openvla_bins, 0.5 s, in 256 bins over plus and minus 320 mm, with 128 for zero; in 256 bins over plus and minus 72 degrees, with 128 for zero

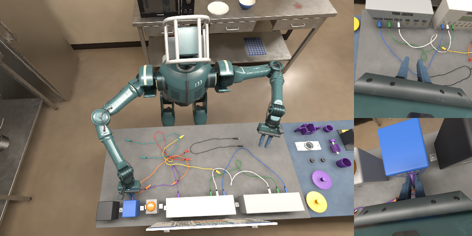R -252 447 1017, 3 83 56, -100 4 0, 10. L 482 152 1006, -15 91 39, -97 -20 11, 22. Base. Camera 1159, -2 -45 -89

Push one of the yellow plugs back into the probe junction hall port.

128 128 128 128 128 128 52 128 128 128 128 128 127 50 128 128 128
